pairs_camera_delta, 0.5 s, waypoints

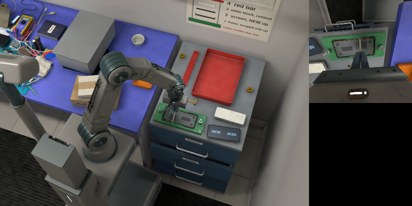R 100 30 1843, 5 49 87, -94 -28 21, 4. Base. Camera 1689, -4 -51 -86

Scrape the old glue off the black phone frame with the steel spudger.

position x=+21 y=+10 z=-5 rotation rx=-0.5 ry=+0.0 rz=-0.1 grip=-4 | base forward=+0 left=+0 turn_left=+0.0
